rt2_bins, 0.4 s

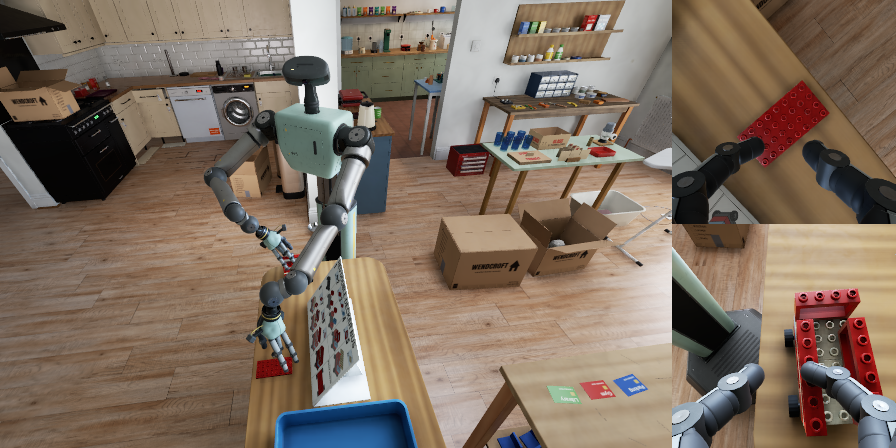R 352 28 935, -42 48 -77, 75 67 1, 28, tips 0 -25 145, 23 103 129, 0 21 146, -23 103 129. L 775 256 930, 25 -4 -97, -14 -99 0, 29, tips 0 24 144, 23 -103 129, 0 -23 146, -23 -103 129. Base. Camera 1130 754 1883, -68 -41 -61, -50 86 -3

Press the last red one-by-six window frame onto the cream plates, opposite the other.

0 127 127 120 128 128 128 191 128 128 128 128 128 127 128 129 129 128 128 127 128 128 128 128 128 128 197 128 128 128 128 128 128 128 128 128 128 128 128 128 128 128
